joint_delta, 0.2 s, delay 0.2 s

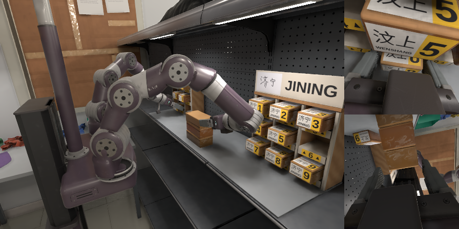R joints 23 25 31 78 -118 -92 -139, 469 -148 133, 2 95 -30, -100 2 0, 78. L joints 31 25 26 98 -51 -34 28, 580 384 52, 85 0 -53, 0 -100 -1, 85. Torso joints 799. Base. Camera 15 -787 423, 38 87 -31, 91 -42 -6

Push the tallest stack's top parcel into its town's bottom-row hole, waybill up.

R492504502499502504497513 L500501500500500500500507 B500500500
